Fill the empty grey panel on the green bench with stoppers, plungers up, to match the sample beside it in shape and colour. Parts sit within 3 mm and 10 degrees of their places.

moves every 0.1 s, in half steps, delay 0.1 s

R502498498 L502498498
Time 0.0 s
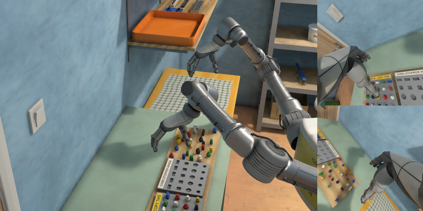C530 R549706685500600500401500485104t509490633i525612635m507613635r489613631e631716717 L509720563500600500599500515104t509510633i525388635m506387635r489387631e575683490

B495500494
B483500479
B469501462
B459502450
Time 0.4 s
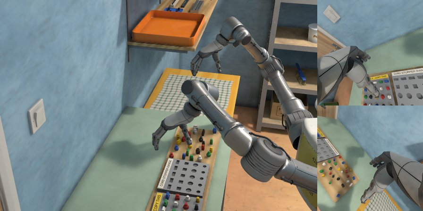C530 R561707692501600500400501491104t509490633i525612635m507613635r489613631e647716720 L515721573501600500600499510104t509510633i525388635m506387635r489387631e578682497

B458502450
B466501460
B481500477
hold
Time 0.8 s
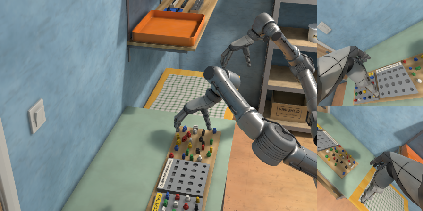C530 R592706705499600499400499501104t509490633i525612635m507613635r489613631e674716723 L533719592500600499600500498104t509510633i525388635m506387635r489387631e583682508

hold
hold
hold
hold
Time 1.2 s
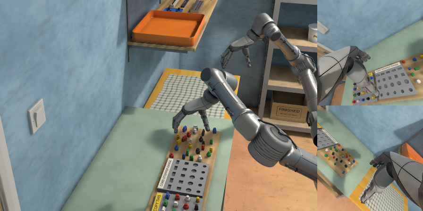C530 R591706705500600500400500502104t509490633i525612635m507613635r489613631e678716723 L531721593500600500600500498104t509510633i525388635m506387635r489387631e584683510

hold
hold
hold
hold
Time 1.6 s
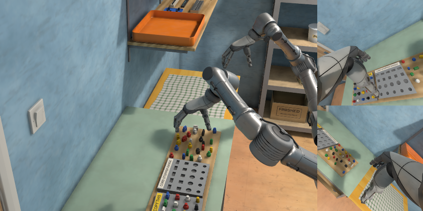C530 R591706705500600500400500502104t509490633i525612635m507613635r489613631e678716723 L531720593500600500600500498104t509510633i525388635m506387635r489387631e584683510

hold
hold
Ri498500500m499490500r500496501
Ri495500500m498463491r499475498
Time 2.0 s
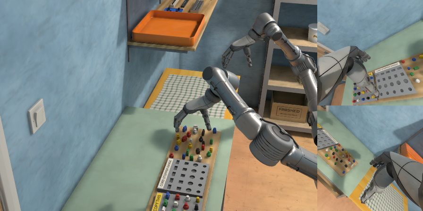C530 R591706705500600500400500502104t509490633i524612635m506611635r489612632e678716723 L531720593500600500600500498104t509510633i525388635m506387635r489387631e584683510

Ri493500500m499441467r499439478
Ri494500499m501450450r500437450
Rm501474460r502462445
Rr502490464
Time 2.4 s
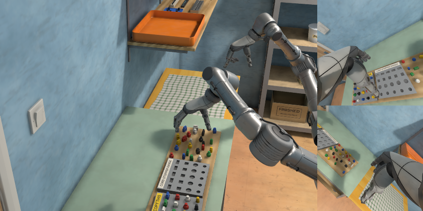C530 R591706705500600500400500502072t509490633i517609635m506549589r488543586e678716723 L531720593500600500600500498104t509510633i525388635m506387635r489387631e584683510

Rm501498493r501501488
Rm501499495r500500496
Rt501504501i499500500 L503498492
R501500496t501508501i499497500 L508498475
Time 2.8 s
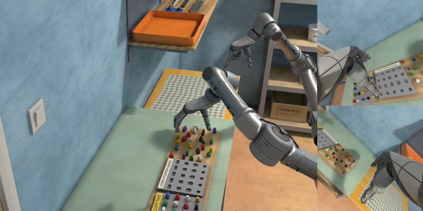C530 R591706706500600500400500502070t509491633i517607636m507547581r489544572e678716723 L531720592500600500600500498104t509510633i525388635m506387635r489387631e584683509

R499502494t502510501i500494500 L514498450
R497506493500502500500t502510500i500491500 L522498414
R497508491t501509499i500491499 L528498391
R497510491500502500500t502509500i500491500 L532498382
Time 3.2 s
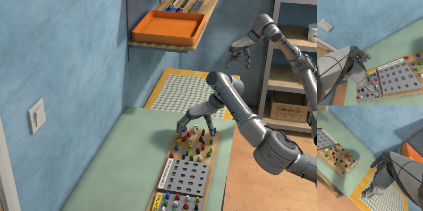C530 R590708705500600500400500503052t511504634i516597636m507547580r489543572e678716723 L535720577499600500600501498104t509510633i525388635m506387635r489387631e586682493

R497510493t502510500i500491500 L532498380
R495512495500502500500t502510500i500490500 L532498382
R495512493t502510500i500490500 L532498382
R497510493502502500500t502510500i500490500 L532498382
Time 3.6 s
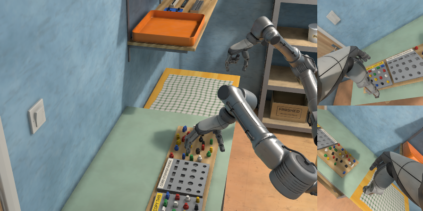C530 R589711704501600499400501504034t513516634i516585636m507547580r489543572e678717723 L542720553499600500600501498104t509510633i525388635m506387635r489387631e594685470

R497508493t501508500i500490500 L532498380
R495508493500502502500t501507500i500494499 L530498379
R495510491t501507500i500494499 L530498381
R497512493500502500500t500502500i501493499r500500499 L532498382
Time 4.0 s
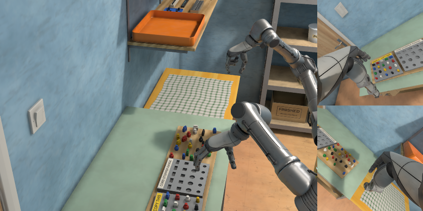C530 R588713703500600500400500505019t514525634i516576635m507547580r489543572e678717723 L548720528499600500600501498104t509510633i525388635m506387635r489387631e608689449

R497510493t500498500i500501500 L530498391e577516427
R499506496500502500500t500500501i500500501 L521498420
R498502498t500503500i500499500 L512498453
Rt501515497i501486497m500500498r500500498 L505498481
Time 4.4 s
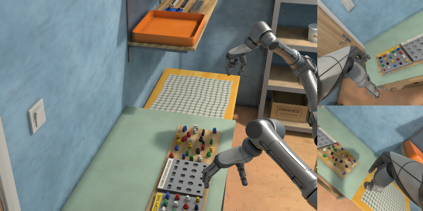C530 R587715702500600500400500507018t514526635i517574635m507547580r489543571e678718723 L552720511500600500600500498104t509510633i525388635m506387635r489387631e620692438

Rt500503500i499499500m499500500r500500501
Rt500499500i499503501r500500501
hold
hold
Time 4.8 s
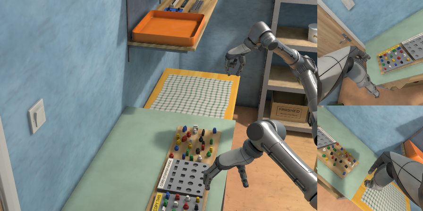C530 R587715702501600500400501507013t515530634i516572635m506547580r489543571e678718723 L553720511500600500600500498104t509510633i525388635m506387635r489387631e621692437

hold
R505496497 L502498498
hold
R505496497
L503498496
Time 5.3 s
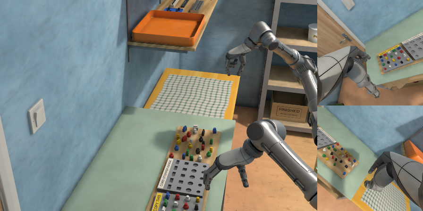C530 R587715702501600500400501507014t515529634i516572636m506547580r489543571e678718723 L553720511500600500600500498104t509510633i525388635m506387635r489387631e621692437

hold
hold
hold
R499500496
R493504491
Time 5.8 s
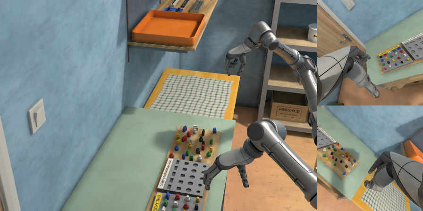C530 R587715701500600500400501507014t515529634i516572636m506547580r489543571e678718723 L553720510500600500600500498104t509510633i525388635m506387635r489387631e621692437

R488506488e492494499
R482510485502500500500e484496499
R477512480502498500500e480494499
R474516475502498500500e480492499
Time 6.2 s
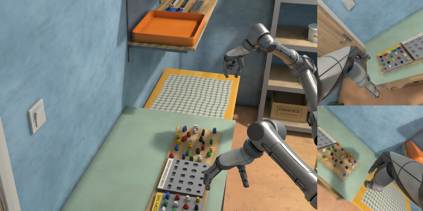C530 R583717699501600501400501506014t515529634i516572636m506547580r489543571e676717723 L553720510500600500600500498104t509510633i525388635m506387635r489387631e621692437

R472518473502500498500e478490498
R470518473e476486496
R470520471504500501500e478486496
R470522471e478488496
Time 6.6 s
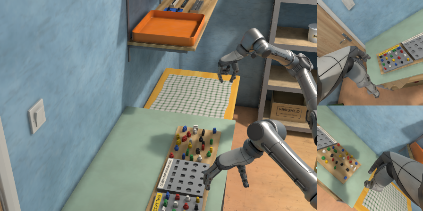C530 R577721694502600502400502506014t515529634i516572636m506547580r489543571e672715723 L553720510500600500600500498104t509510633i525388635m506387635r489387631e621692437

R470522471504500501500e479482494
R472524473504500501500e481478493
R476524476506502501500e485478493
R479524478e489480494
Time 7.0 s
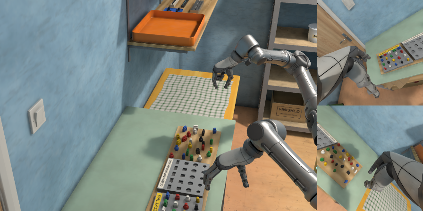C530 R570726688503600506400502506014t515529634i516572636m506547580r489543571e668711721 L553720510500600500600500498104t509510633i525388635m506387635r489387631e621692437

R483524483504504503500e493478493
R486526488504506503500e497478493
R489526492502506502500e499478494
R494524497502506502500e503480494
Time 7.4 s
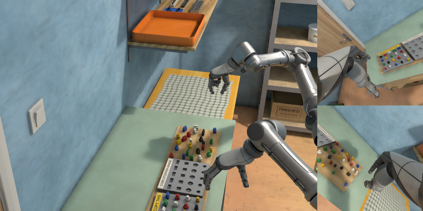C530 R566733685502600509401502510014t515529634i516572636m506547580r489543571e667704719 L553720510500600500600500498104t509510633i525388635m506387635r489387631e621692437

R498524500502506502500e507484495
R502524502500506502500
R505524507498506502500
R509526508496508501500e514492498
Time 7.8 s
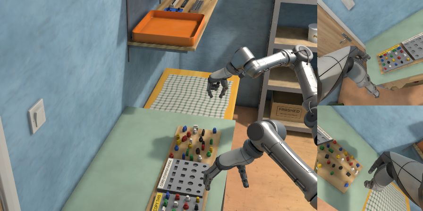C530 R566738686502600509401501515014t515529634i516572636m506547580r489543571e669700718 L553720510500600500600500498104t509510633i525388635m506387635r489387631e621692437

R511522508495508503500e514496498
R509520506495506503500e514500500
R511524508496506501500e514500500
R511522508496506501500e512502500
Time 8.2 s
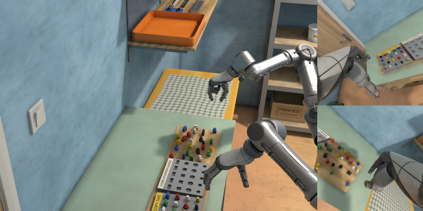C530 R567743688501600505402500520014t515529634i516572636m506547580r489543571e673700718 L553720510500600500600500498104t509510633i525388635m506387635r489387631e621692437

R512518504494506501500e512504502
R512516502494504501500e510504502
R508512501496504501500e508504501
R508510501e504504501
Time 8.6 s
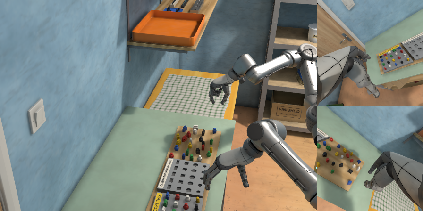C530 R569747688500600501403500523014t515529634i516572636m506547580r489543571e676700718 L553720510500600500600500498104t509510633i525388635m506387635r489387631e621692437

R506508499498502500500e504504503
R504502499
hold
hold
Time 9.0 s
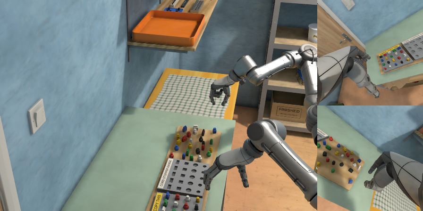C530 R570748688500600500403500524014t515529634i516572636m506547580r489543571e677700718 L553720510500600500600500498104t509510633i525388635m506387635r489387631e621692437

R486510498500506500500
R466524496500512500500
R436544494500518500500
R414558494500524502500
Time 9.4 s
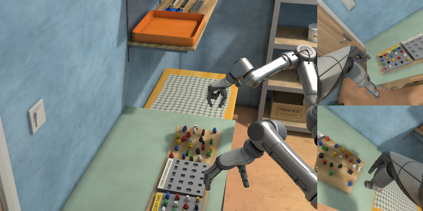C530 R563753688501600500405501531014t515529634i516572636m506547580r489543571e668703719 L553720510500600500600500498104t509510633i525388635m506387635r489387631e621692437

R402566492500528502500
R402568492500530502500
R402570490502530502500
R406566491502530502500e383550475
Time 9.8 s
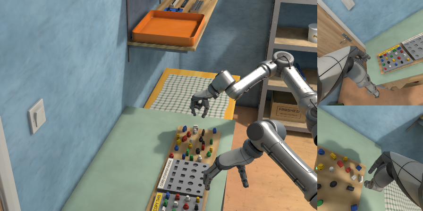C530 R542768687501600499414501550014t515529634i516572636m506547580r489543571e643713718 L553720510500600500600500498104t509510633i525388635m506387635r489387631e621692437

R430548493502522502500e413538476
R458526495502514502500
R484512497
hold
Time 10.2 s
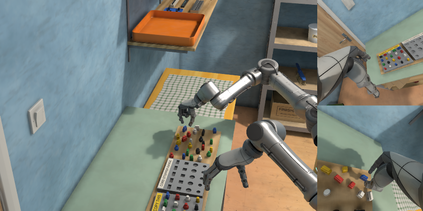C530 R531775685501600499420501560014t515529634i516572636m506547580r489543571e630719715 L553720510500600500600500498104t509510633i525388635m506387635r489387631e621692437

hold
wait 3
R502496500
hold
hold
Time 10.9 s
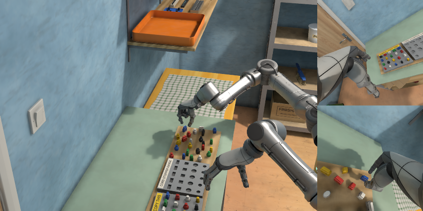C530 R531775686500600500420500560014t515529634i516572636m506547580r489543571e630719715 L553720510500600500600500498104t509510633i525388635m506387635r489387631e621692437

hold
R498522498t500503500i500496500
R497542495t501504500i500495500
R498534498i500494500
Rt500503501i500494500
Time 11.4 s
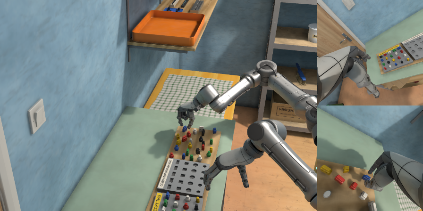C530 R530781685500600500420500560009t516532634i517569636m506547580r489543571e629722715 L553720510500600500600500498104t509510633i525388635m506387635r489387631e621692437

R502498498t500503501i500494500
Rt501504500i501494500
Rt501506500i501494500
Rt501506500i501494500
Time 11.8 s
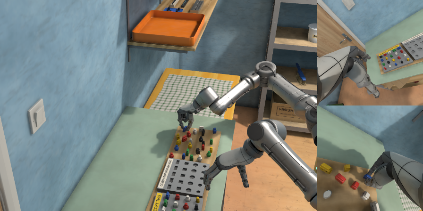C530 R530781685500600500420500560003t516535635i517562636m506547580r489543571e629722715 L553720510500600500600500498104t509510633i525388635m506387635r489387631e621692437

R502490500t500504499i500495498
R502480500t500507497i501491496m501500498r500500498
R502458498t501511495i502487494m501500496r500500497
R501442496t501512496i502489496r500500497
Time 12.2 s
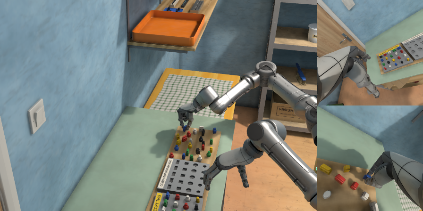C530 R530780685500600500420500560001t516536635i517561636m506547580r489543571e630721715 L553720510500600500600500498104t509510633i525388635m506387635r489387631e621692437

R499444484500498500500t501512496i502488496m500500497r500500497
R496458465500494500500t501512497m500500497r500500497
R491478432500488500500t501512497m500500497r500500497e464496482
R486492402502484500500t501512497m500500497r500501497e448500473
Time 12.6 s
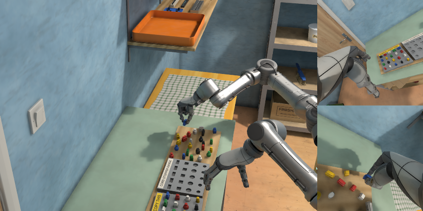C530 R529769680500600500418500558000t516537634i517560636m507547575r489543566e627718713 L553720510500600500600500498104t509510633i525388635m506387635r489387631e621692437

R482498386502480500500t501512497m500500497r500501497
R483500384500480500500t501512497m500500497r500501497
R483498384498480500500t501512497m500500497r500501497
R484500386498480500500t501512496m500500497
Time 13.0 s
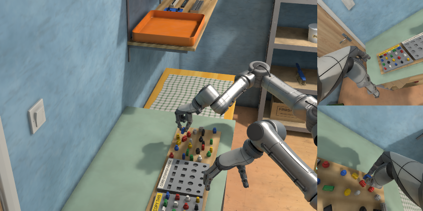C530 R525769657500600500411500546000t516537634i517560636m507547571r489545562e614720705 L552720510500600500600500498104t509510633i525388635m506387635r489387631e621692437

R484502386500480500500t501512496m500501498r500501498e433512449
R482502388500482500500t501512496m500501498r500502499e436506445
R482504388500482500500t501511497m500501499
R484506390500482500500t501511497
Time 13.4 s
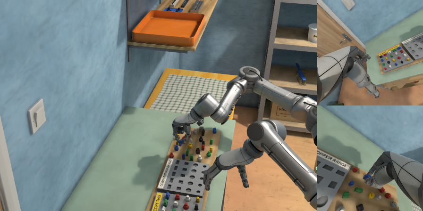C530 R521770633500600500406500533001t516537634i517560636m507548568r489547560e600722694 L553720510500600500600500498104t509510633i525388635m506387635r489387631e621692437

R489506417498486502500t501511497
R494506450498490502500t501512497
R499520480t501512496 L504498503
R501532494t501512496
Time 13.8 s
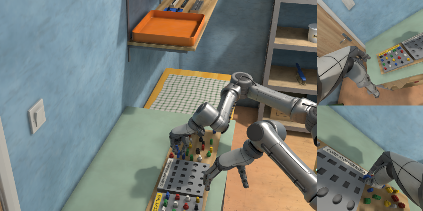C530 R519771618500600500403500524001t516537635i517560636m507548568r489547560e594724687 L553720510500600500600500498104t509510633i525388635m506387635r489387631e621692437

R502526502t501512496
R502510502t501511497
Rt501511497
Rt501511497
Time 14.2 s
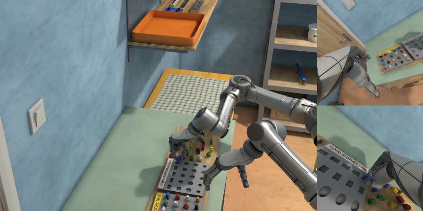C530 R519776617500600500403500524001t516537634i517560636m507548568r489547560e594727687 L553720510500600500600500498104t509510633i525388635m506387635r489387631e621692437

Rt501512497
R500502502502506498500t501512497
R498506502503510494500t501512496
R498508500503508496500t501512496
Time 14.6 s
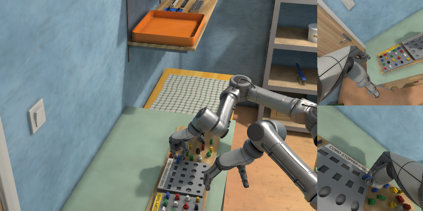C530 R519776618501600501404501527001t516537635i517560636m507548568r489547560e593727685 L553720510500600500600500498104t509510633i525388635m506387635r489387631e621692437

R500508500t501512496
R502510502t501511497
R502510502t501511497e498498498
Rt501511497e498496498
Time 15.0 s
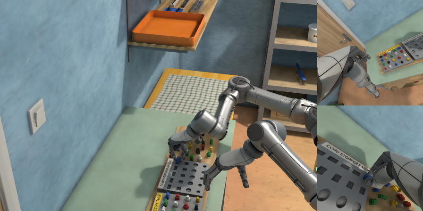C530 R518778618502600501404502529001t516537634i517560636m507548568r489547560e592727685 L553720510500600500600500498104t509510633i525388635m506387635r489387631e621692437

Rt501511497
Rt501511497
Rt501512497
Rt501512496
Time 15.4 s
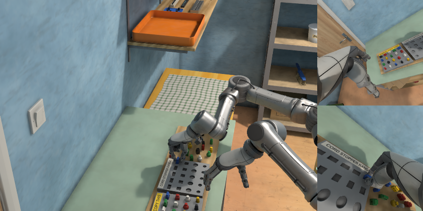C530 R518779618502600501404502529001t516537634i517560636m507548568r489547560e592727685 L552720510500600500600500498104t509510633i525388635m506387635r489387631e621692437

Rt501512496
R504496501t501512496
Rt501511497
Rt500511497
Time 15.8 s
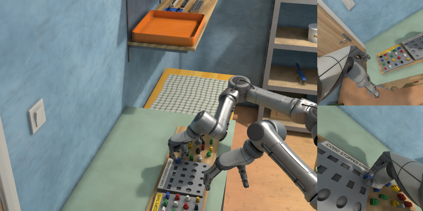C530 R518779618502600501404502529001t516537634i517560636m507548568r489547560e592727685 L553720510500600500600500498104t509510633i525388635m506387635r489387631e621692437

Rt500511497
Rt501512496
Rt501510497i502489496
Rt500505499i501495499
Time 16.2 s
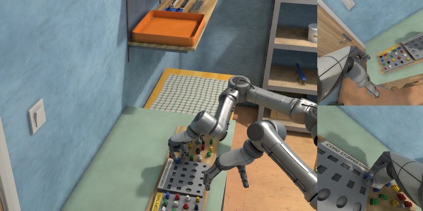C530 R518779618502600502404502529001t516537634i517560636m507548568r489547560e592727685 L553720510500600500600500498104t509510633i525388635m506387635r489387631e621692437

R502500502t500499500i499500500
Ri500501500
Rt500499500
Rt500499500i500501500
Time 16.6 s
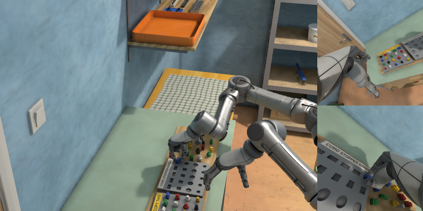C530 R518779618502600501404502529003t516535635i517562636m507548568r489547560e592727685 L553720510500600500600500498104t509510633i525388635m506387635r489387631e621692437

Rt500498500i500502500
R502496500t499495499i499507499m500500502r500499502
R502492500t499493499i499510499m500500504r500498505
R502476500t499495500m500499504r500499506
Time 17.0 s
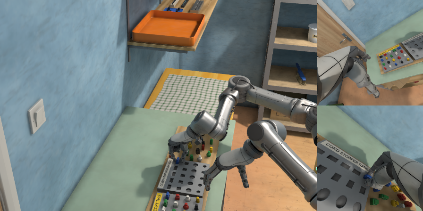C530 R518779618502600501404502529009t516532634i517566635m507548569r489546561e592726685 L553720510500600500600500498104t509510633i525388635m506387635r489387631e621692437

R504456501t500498500m499499507r500499506
R512452512500498500500i500501500m499500505r500499505
R523460530500496500500m500501504r500498504
R541484561498490502500m500500502r500499503
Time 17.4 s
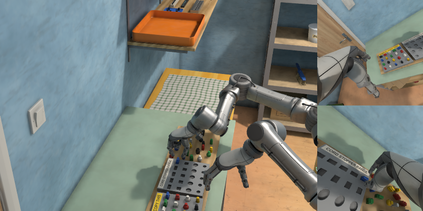C530 R520771619502600502404502528015t515529634i517573635m507547576r489545569e595722688 L553720510500600500600500498104t509510633i525388635m506387635r489387631e621692437

R558510591497486504500m500500502
R557524586498486502500m500500502
R541524559498490500500m500500502
R520516526m500500502
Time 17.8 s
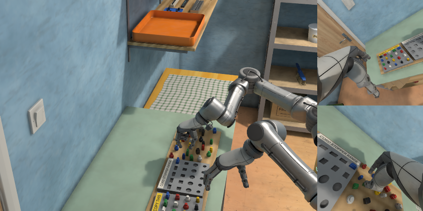C530 R529773634500600500402500521015t515529634i517573635m507547578r489544571e608723701 L553720510500600500600500498104t509510633i525388635m506387635r489387631e621692437

R507506507500498500500
hold
hold
hold
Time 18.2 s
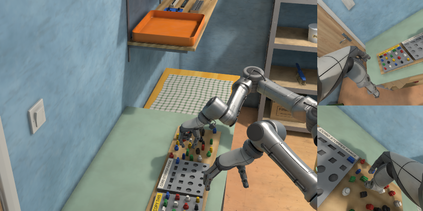C530 R531775637500600500402500518015t515529634i517573635m507547580r489544571e612724704 L553720510500600500600500498104t509510633i525388635m506387635r489387631e621692437

hold
R502500500
R500500500
R500500500
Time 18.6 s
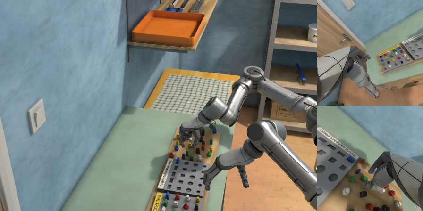C530 R531775637500600500402500518015t515529634i517573635m507547580r489544571e612724704 L553720510500600500600500498104t509510633i525388635m506387635r489387631e621692437

hold
hold
R503522496t500501500i500499500
R503542494t501504500i500496500e492518497
R501534496
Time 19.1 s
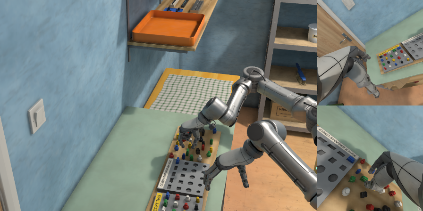C530 R531778637500600500402500518014t515529634i517572635m507547580r489544571e611726704 L553720510500600500600500498104t509510633i525388635m506387635r489387631e621692437

Ri500496500
Rt500503500i500496500
Ri500496500
Rt500503500i500495500
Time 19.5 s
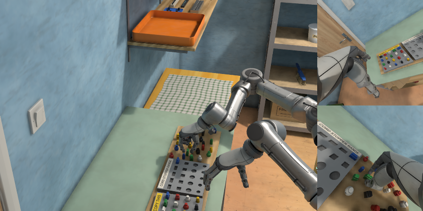C530 R531781636500600500402500518007t516534634i517567635m507547580r489544571e611726704 L553720510500600500600500498104t509510633i525388635m506387635r489387631e621691437

Rt500503500i500495500
R502492500i500495500
R502480500t501503500i501495500
R502458500t500501500i500498499
